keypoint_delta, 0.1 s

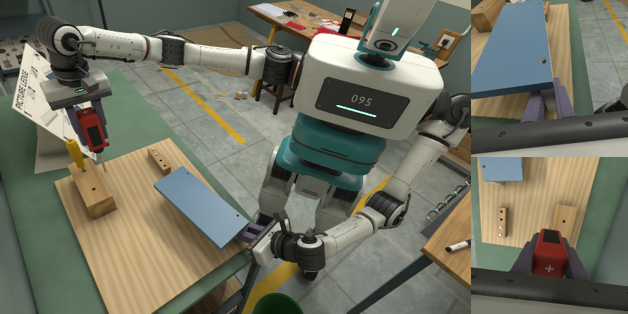R -321 503 542, -1 100 0, -78 -1 -62, 42. L 73 713 418, -60 58 55, 67 0 74, 18. Base. Camera 757, 7 70 71, 99 -10 0

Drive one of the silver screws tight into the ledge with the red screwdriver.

R528503542494499493509500506 L500500500488501487512500513 B500500500
